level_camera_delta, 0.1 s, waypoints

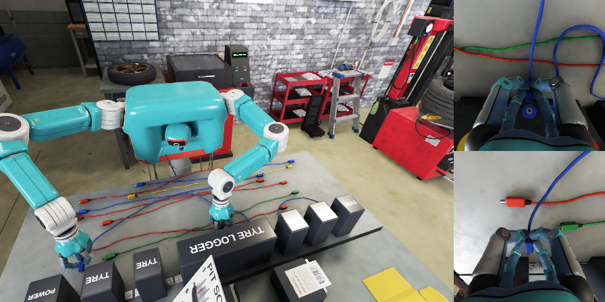R -421 731 368, 3 100 -6, 90 -5 -43, 12, tips 0 -10 121, 9 0 120, 0 16 122, -16 0 123. L 20 733 501, 4 99 -13, 40 10 91, 12, tips 0 11 120, 8 0 119, 0 -15 122, -16 0 122. Base. Camera 1591, 3 60 80, 100 -6 0

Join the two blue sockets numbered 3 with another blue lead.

R500521499500499500488t500506497i493500496m500487494r514500493 L500500501500500500488t500491495i489500493m500520489r519500489 B500500500
